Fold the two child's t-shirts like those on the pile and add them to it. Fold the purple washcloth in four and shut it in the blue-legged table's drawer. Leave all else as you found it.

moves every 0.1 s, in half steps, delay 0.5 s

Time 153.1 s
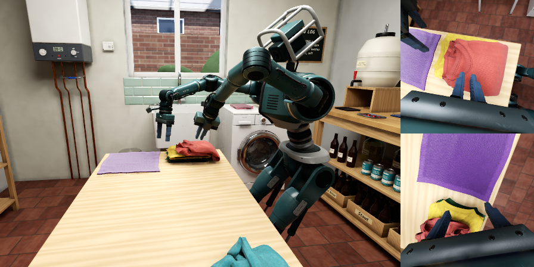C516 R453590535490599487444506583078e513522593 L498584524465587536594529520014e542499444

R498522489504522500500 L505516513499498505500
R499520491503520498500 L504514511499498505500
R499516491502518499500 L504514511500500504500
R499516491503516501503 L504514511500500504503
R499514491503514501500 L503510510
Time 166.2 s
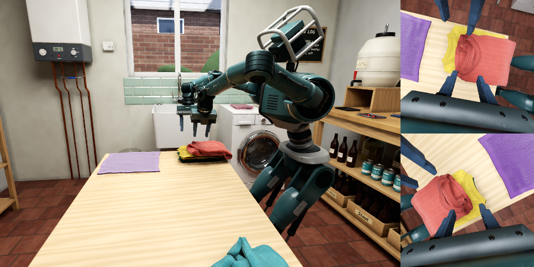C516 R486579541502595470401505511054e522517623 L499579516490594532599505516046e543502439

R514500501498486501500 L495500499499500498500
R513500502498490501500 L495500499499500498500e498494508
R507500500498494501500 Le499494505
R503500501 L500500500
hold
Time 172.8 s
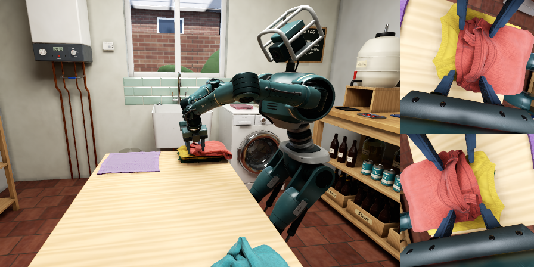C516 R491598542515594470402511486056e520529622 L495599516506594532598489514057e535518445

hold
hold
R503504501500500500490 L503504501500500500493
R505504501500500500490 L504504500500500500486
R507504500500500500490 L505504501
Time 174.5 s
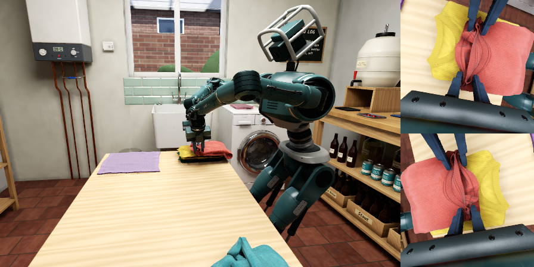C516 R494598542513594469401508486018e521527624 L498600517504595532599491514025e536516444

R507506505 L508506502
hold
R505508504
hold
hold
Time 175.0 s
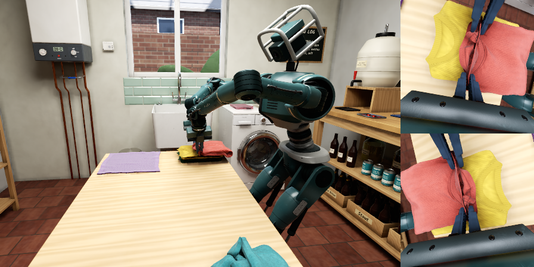C516 R495598542513594469401508486007e521527625 L499599517503595532599492515007e537515444

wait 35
R502500503 L504498500501502497500
R502492503502498496500 L503488501500502496500
R500484504501500495500 L501480502500500496500e502488503
R499478505501500495500 L498474504500500496500e502486503
R494472506501500495500 L495468503501500495500e500490504
R491468505501500495500 L493466504500500493500
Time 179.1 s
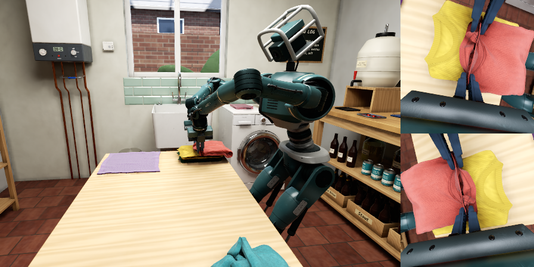C516 R496598543512594468401508486007e522527625 L500599517503595532599492515007e537515443

R491470505501500490500 L490466503501500490500
R488470507502500487500 L487466505502500487500
R486470508503500485500 L485468506503500485500
R483472507504500486500 L483472507504500486500
R482476508502500487500 L483476507502500487500
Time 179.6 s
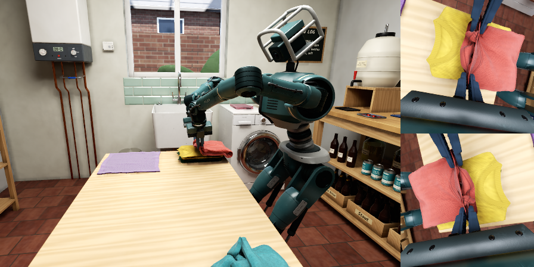C516 R495592544517594470402513485007e522525625 L500593518508594533598487515007e537513444

R483480507503500489500 L483478507500500488500
R485486506501500490500 L485482506501500490500
R489488504500500493500 L489488504500500493500
L494494501
R498498501
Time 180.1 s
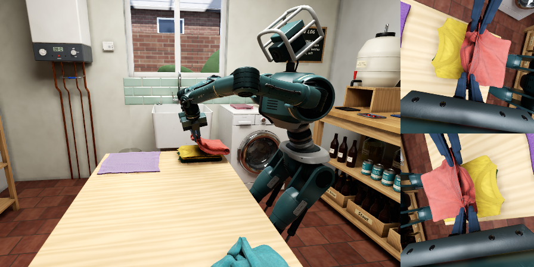C516 R493585545527592471404523486007e521524623 L496585519518592534596476514007e536514447

hold
L500500500502500499500
hold
hold
hold
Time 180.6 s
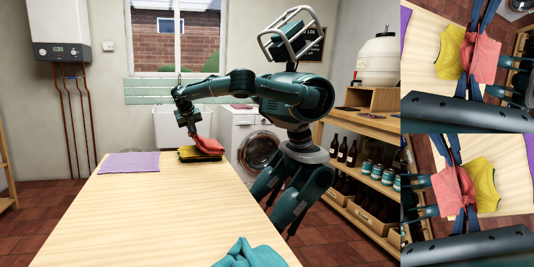C516 R489581547534590472406531486007e519523620 L493581520524591535594469514007e533515452

hold
R497502499502500496500 L497502499501500497500
R493506500503500494500 L495506499500500493500
R491510501501500490500 L490510499499500491500
R489512502501502490500 L487512498501500490500
R488516500502500487500 L487516498502500487500
R487520498504500486500 L486518496502500487500e489520529
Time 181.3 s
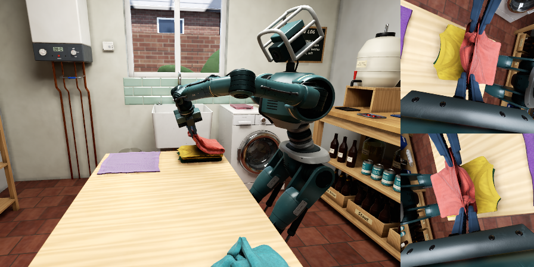C516 R489581547534590472406531486007e519523619 L493581520525590535594469514007e533516452

R486522499504500486500 L487522498501500486500
R486524499501500486500 L487524498501500486500
R486526499501500486500 L488528495503500485500
R486530499502500487500 L485528495502500487500
R488528500503500489500 L486528496501500490500
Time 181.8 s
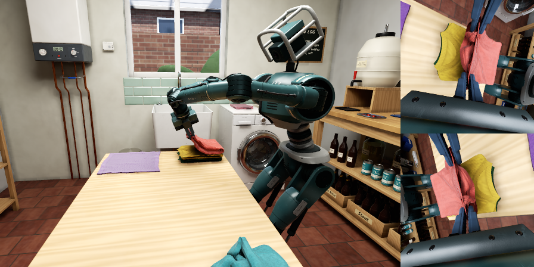C516 R486584546542587473409540486007e516527612 L490584520533587536591460513007e531521458

R491528501504500491500 L489526497501500490500
R491524501502500492500 L492524498500500493500
R493518500501500495500 L494518497500500493500
R496510500 L496510498
R498504501
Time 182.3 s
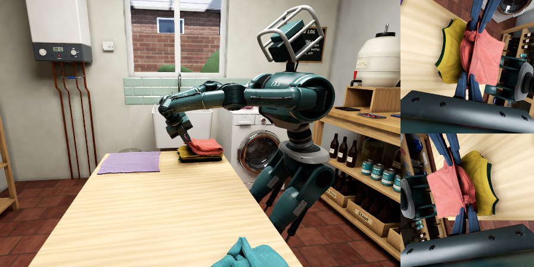C516 R482591546553581475415551487007e514534602 L486591519544582538585449512007e529531468

hold
hold
hold
L502500499499500503500
R498500501501500502500 L502498499
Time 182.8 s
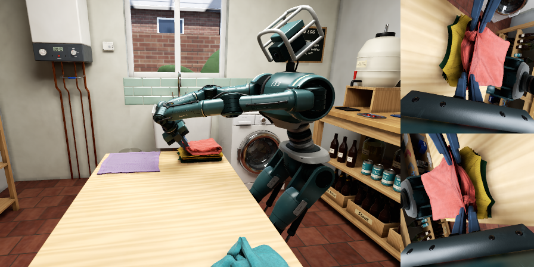C516 R481595546557578475418556488007e513537596 L485596519548579539582444512007e528537476

R498498501500500504500 L499498498499500503500
R499498503499500505503 L500500500500500504504
R498500501499500505500 L499498498500500504500
R499500498500500504506 L497498499499500505505
R496498498499500505500 L496498500499502505500
R496498500499500505506 L496498500500500507505
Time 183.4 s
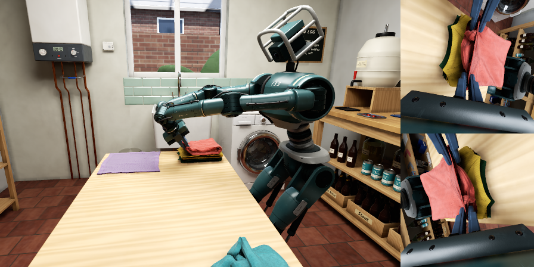C516 R481595545556579476417555488007e513537597 L485595518547580538583445512007e528536474

R496500500500500507500 L495500499500500507500
R495500499500500507506 L495500499500500507507
R492500498498500508500 L493500500498500508500
R490498499498500508507 L492498498498500508506
R490498499499500510500 L490500499499500510500
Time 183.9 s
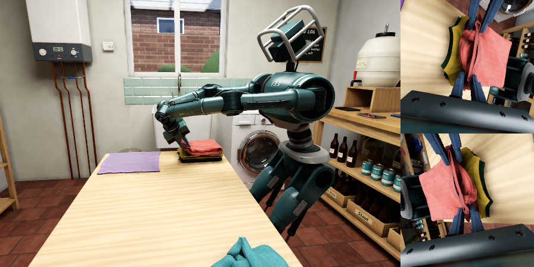C516 R480595546552582475414550487020e514535600 L484595518543582537586450512020e528534470

R490500499499500510500 L490500499499500510500
R486500499498500513500e500486507 L486500499500500512500
R482500497499500514500 L480502498499500514500
R475502496497500515500 L475502496497500515500e501488502
R470504496497500515500 L471502494497500515500e497490506
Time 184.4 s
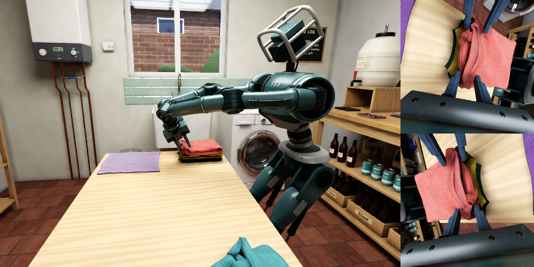C516 R478595545546585474411544487034e514534602 L482595518537586536589456513034e529531467

R467504496497500515500 L467504496497500515500
R466504494497500515500 L465506495497500515500
R466504494497500515500 L467506496497500515500
R467504496499500514500 L470504496497500515500
R473504497499500514500 L475502496499500514500
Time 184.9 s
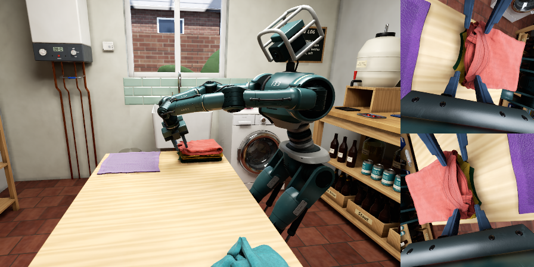C516 R473595545535590472406532486034e514532603 L477595517526590535594468514034e529529466

R480502498497498515500 L478500499499500514500
R487500498498498513500 L486500499498500513500
R493496500497500511500 L493498500498500513500
R497490499499502510500 L497490499499500510500
R497482499500500507500 L499480498500500507500
